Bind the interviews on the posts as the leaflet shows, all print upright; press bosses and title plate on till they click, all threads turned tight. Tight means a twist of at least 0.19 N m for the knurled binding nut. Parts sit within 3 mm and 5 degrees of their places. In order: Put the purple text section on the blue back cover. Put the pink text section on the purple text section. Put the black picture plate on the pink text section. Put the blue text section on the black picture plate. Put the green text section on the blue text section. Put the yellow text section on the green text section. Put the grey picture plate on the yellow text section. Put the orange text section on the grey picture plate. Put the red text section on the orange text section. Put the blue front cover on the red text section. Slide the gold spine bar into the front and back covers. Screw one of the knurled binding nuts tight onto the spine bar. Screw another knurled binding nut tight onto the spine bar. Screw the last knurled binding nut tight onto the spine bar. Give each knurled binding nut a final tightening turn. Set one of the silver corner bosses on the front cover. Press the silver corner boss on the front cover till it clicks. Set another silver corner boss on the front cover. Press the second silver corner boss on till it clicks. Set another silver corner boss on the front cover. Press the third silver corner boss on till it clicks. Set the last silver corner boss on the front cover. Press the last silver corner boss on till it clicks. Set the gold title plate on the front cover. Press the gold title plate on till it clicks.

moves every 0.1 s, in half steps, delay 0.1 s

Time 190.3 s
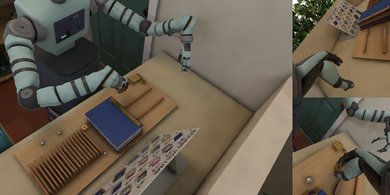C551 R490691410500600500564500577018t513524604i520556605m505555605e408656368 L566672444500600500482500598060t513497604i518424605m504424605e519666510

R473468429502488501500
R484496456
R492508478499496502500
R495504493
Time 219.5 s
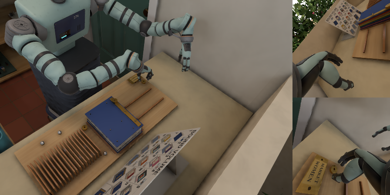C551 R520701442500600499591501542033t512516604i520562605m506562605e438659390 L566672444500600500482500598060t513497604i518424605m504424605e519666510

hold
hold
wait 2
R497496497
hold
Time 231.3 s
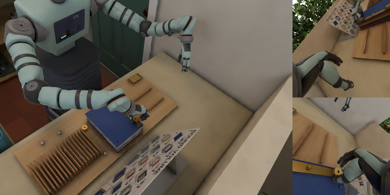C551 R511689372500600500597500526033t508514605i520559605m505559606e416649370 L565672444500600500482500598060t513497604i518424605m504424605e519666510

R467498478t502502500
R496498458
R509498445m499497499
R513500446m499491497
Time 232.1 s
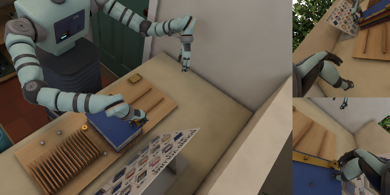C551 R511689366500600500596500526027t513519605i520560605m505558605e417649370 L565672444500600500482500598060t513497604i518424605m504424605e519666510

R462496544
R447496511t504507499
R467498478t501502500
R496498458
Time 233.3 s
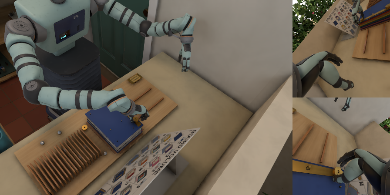C551 R511689372500600500597500526033t509514605i520559605m505559605e415648369 L565672444500600500482500598060t513497604i518424605m504424605e519666510

R467498478t501502499i500501500
R497498456
R509498445
R512500448m498491498
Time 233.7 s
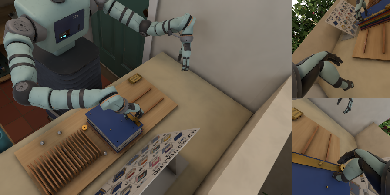C551 R505689371500600500596500527032t513519604i520560605m507567606e410648367 L565672445500600500482500598060t513497604i518424605m504424605e519666511

R525500476i499494499m499492498
R536496516i499492499m500498500
R519494549i500498500
R491494565m500502501
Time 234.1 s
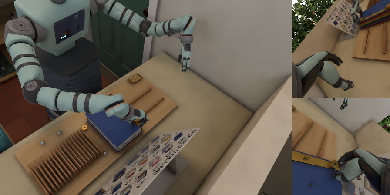C551 R511689366500600500596500526027t513519604i520559605m505558604e417649370 L565672444500600500482500598060t513497604i518424605m504424605e519666510

R462496544
R447496511t505506500
R467498478t501502500
R497498456
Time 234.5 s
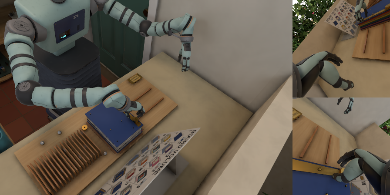C551 R505689374500600499597500526029t512518604i520559605m505560605e410648367 L565672444500600500482500598060t513497604i518424605m504424605e519666510

R509500445m499497499
R507500444m498491498
R499498460m499492498
Ri498492499m500498500
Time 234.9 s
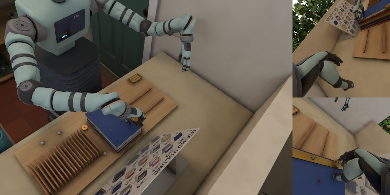C551 R507689365500600500596500527032t513519604i522566606m505561605e413649368 L566673445500600500482500598060t513497604i518424605m504424605e519666510

R494496498i499495499
Ri499496499m500502500
Rm500501500
Ri500498500
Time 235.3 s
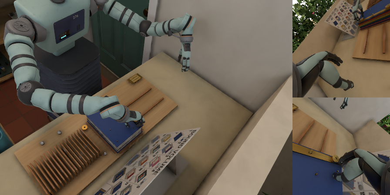C551 R506689363500600500596500526027t513519604i520559605m505559605e413649368 L565672444500600500482500598060t513497604i518424605m504424605e519666510

hold
hold
R497496500i500501500
R498496499i501501500
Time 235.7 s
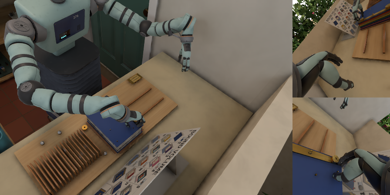C551 R507689363500600500596500526027t513519604i519557605m505560605e413649368 L565672444500600500482500598060t513497604i518424605m504424605e519666510

hold
R499496502i501501500
Ri500501500
hold
R511496512t500499500i500501500m500501500
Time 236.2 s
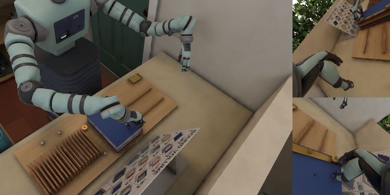C551 R507689362500600500596500526027t513519604i520559605m505560605e413649368 L565672444500600500482500598060t513497604i518424605m504424605e519666510

R535496526i500501500
R536496545
R509496562e506494502
R474496554t501501500
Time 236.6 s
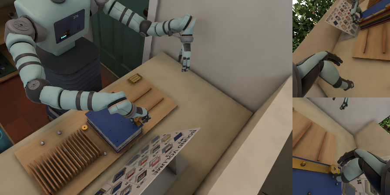C551 R512689369500600500596501526033t509514604i520560605m505560605e418649371 L566673444500600500482500598060t513497604i518424605m504424605e519666510

R447496529t506507500
R454496496
R484496469t501502500
R505498453m500498500
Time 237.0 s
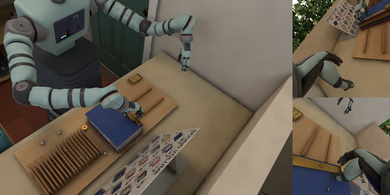C551 R505689373500600500596500527031t513519604i520560605m506564606e410648367 L565672444500600500482500598060t513497604i518424605m504424605e519666511

R510500441m499493499
R517498460m499492499
R534498500i498493499m500497499
R532496537i499497500m500500499
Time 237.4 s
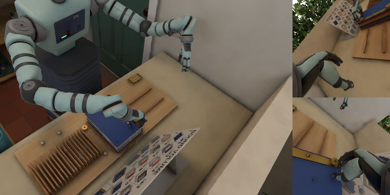C551 R510689364500600500596500526029t513519604i520561605m505559605e415648369 L566672444500600500482500598060t513497604i518424605m504424605e519666510

R506496562i500499500m500501500
R473496555i500501500
R449496531
R455496494t504505500
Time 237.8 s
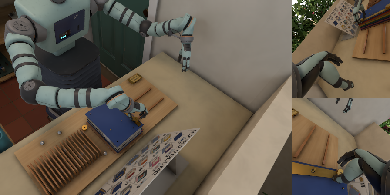C551 R509689374500600499596500526031t511516605i520560605m505560605e415648369 L565672444500600500482500598060t513497604i518424605m504424605e519666510

R483498468t501501500
R504498451
R510500441m499494499
R517498460m499492498
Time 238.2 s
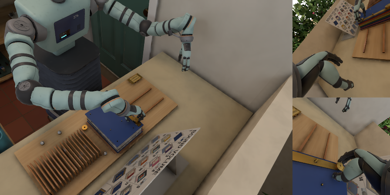C551 R507689367500600500596500527033t513519605i521565605m506564606e411648368 L566672445500600500482500598060t513497604i518424605m504424605e519666511

R534498500i499493500m500498500
R532496537
R506494562i500499500e504494501
R474496557
